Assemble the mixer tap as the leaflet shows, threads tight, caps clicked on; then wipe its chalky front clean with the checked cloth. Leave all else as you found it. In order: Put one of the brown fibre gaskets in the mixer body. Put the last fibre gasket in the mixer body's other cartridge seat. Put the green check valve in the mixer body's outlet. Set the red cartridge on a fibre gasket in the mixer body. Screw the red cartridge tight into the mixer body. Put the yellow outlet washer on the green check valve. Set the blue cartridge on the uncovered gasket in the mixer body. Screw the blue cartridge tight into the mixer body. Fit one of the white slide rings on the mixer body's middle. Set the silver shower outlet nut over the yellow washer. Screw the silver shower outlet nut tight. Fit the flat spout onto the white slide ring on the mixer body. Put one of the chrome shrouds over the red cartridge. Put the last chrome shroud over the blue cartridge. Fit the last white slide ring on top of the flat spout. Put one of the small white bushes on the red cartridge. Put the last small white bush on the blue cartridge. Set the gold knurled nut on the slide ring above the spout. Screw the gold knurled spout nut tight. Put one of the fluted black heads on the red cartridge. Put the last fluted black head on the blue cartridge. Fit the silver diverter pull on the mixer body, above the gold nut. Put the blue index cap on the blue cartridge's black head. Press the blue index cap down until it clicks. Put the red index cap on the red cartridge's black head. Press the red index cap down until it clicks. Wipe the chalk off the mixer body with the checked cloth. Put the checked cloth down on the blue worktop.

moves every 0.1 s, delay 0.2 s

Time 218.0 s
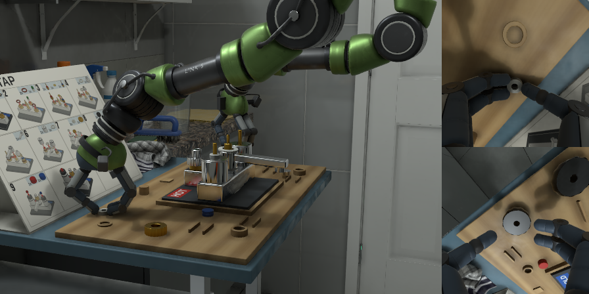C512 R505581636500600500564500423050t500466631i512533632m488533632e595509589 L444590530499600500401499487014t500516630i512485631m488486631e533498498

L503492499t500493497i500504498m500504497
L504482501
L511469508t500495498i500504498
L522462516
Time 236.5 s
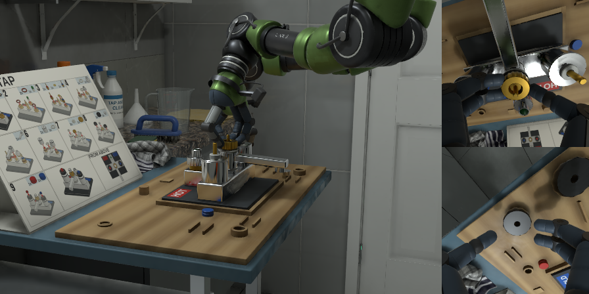C512 R505581636500600500564500423050t500466631i512533632m488533632e595509589 L502565564500600500432501427029t500525628i512478630m488479630e559506504

L501498498500575501500
L501498498500575502500t500488495
L501499498501574502500t500489495i500509496m500508496
L500498499502563502500t500489496i500508497m500507497
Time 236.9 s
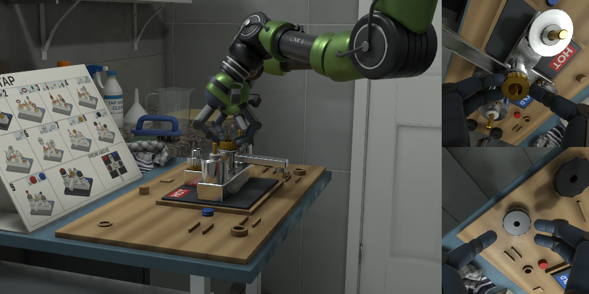C512 R505581636500600500564500423050t500466631i512533632m488533632e595509589 L502565564502600499400502498028t500524628i512479630m488480630e566510494

L499498499502542502500t500490496
hold
Lt500491496i500507497m500506497
hold
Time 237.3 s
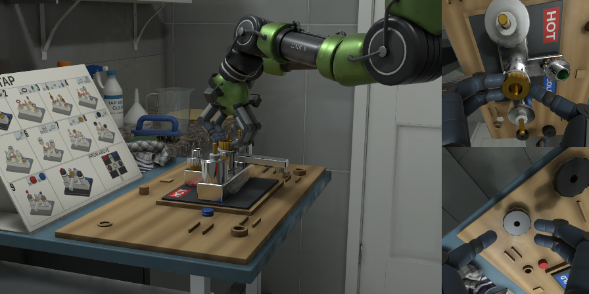C512 R505581636500600500564500423050t500466631i512533632m488533632e595509589 L503565564501600499418501558028t500524629i512479630m488479631e569511486

hold
L500499499501499501500t500493498i500506498m500505498
L500499499501493501500t500498499i500502499m500502499
L500499499500475500500t500501500i500499500m500499500
L500499499500454500500t500502500i500498500m500498500
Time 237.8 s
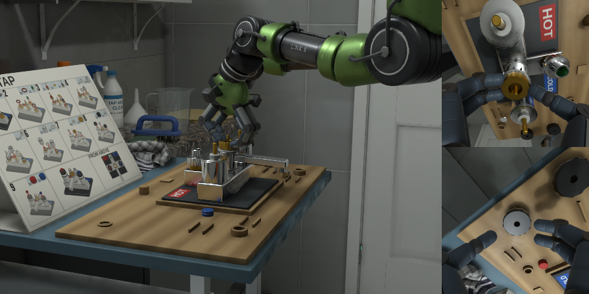C512 R505581636500600500564500423050t500466631i512533632m488533632e595509589 L502565564500600499420501560029t500524629i512478631m488479631e570511485

L500499499500438500500t500503500i500497500m500497500
L500499500500429501500t500504500i500496500m500496500
L500499500500426502500
L500498500500425502500t500497500i500504500m500503500
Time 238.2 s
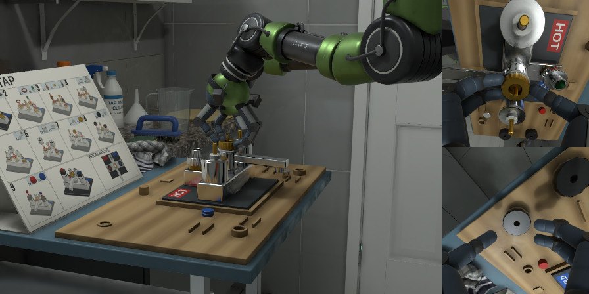C512 R505581636500600500564500423050t500466631i512533632m488533632e595509589 L502565564502600500403502526033t500527629i512477631m488477631e568511488

L500498500499425501500t500495500i500505500
L500498500499427501500
L500498499499447500500
L500499499499474500500t500496498i500503499m500503499
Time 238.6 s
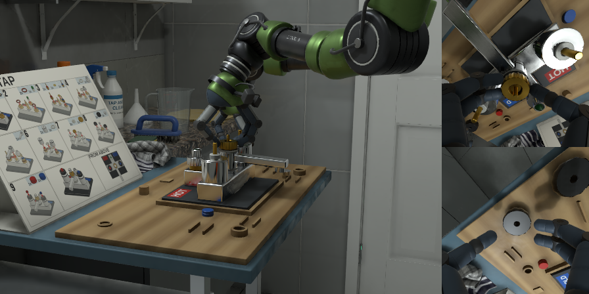C512 R505581636500600500564500423050t500466631i512533632m488533632e595509589 L502565564500600501415501447032t500527629i512477631m488477631e563508499

L501499499499511499500t500490495i500507497m500507497
L501499499500542499500t500487493i500510495m500509495
L501499499500562499500t500489494m500508496
L501499499500571500500t500490495i500509496m500507497
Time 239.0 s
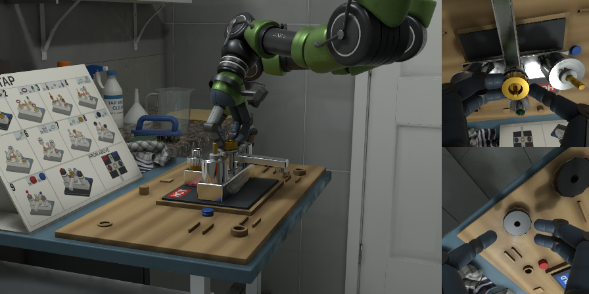C512 R505581636500600500564500423050t500466631i512533632m488533632e595509589 L502565564500600500443500418029t500525629i512478631m488479631e559506505

L501498499500574501500t500490496
L501498499500575501500m500508497
L501498498501575501500
L500498499501572501500t500492497i500508497m500506498
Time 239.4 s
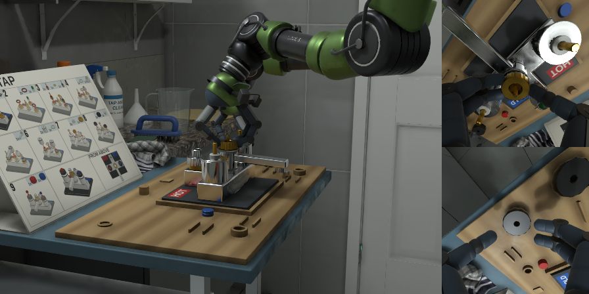C512 R505581636500600500564500423050t500466631i512533632m488533632e595509589 L502565564502600500403502475028t500524628i512478631m488479630e565509495

L500498499502553502500t500496499i500503499m500503499
L500498499502528502500t500501500i500499500m500499500
L500499499502493501500t500502500i500498500m500498500
L500499499501463500500t500503500i500497500m500497500
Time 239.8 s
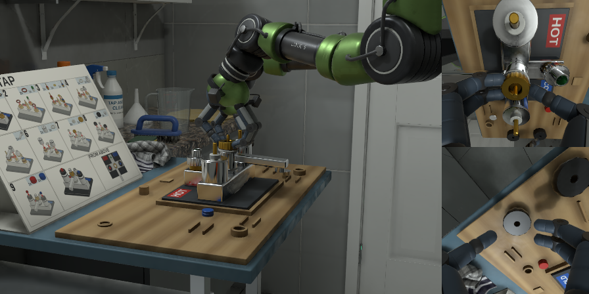C512 R505581636500600500564500423050t500466631i512533632m488533632e595509589 L502565564501600498413502550029t500524629i512478631m488479631e569511487

L501500500500442500500t500503499i500496499m500496499
L500500500500431501500
L500499500500426502500t500501500i500497500m500496500
L500498500500425502500t500500501i500502500m500501500
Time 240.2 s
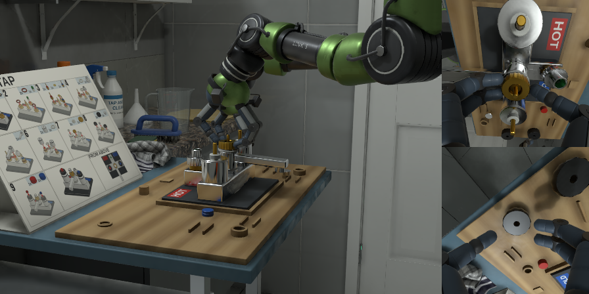C512 R505581636500600500564500423050t500466631i512533632m488533632e595509589 L502565563501600500404501529035t500528629i512475631m488476631e569511488

L500498500499424501500t500496501i500505500m500504500
L500498500499425500500m500505500
L500498499499442500500t500495500i500504500
L501498499498468500500t500498499i500501500m500501500
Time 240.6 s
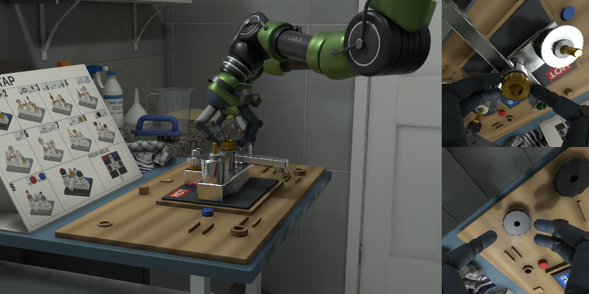C512 R505581636500600500564500423050t500466631i512533632m488533632e595509589 L502565564500600501413501450036t500528629i512475630m488475630e563508498

L501499499499504500500t500494496i500504498m500503498
L502499499499537500500t500489494i500508496m500507497
L502499499500559499500t500488493i500509495m500508496
L501499498500570500500t500487494i500511496m500509497
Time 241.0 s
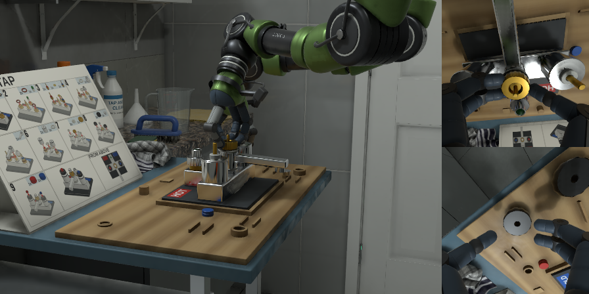C512 R505581636500600500564500423050t500466631i512533632m488533632e595509589 L502565564500600500444500417030t500525629i512478630m488478630e559506505

L501498498500574500500
L501498498500576501500
L501498498501575501500
L500499498501574502500t500489495i500510496m500508497
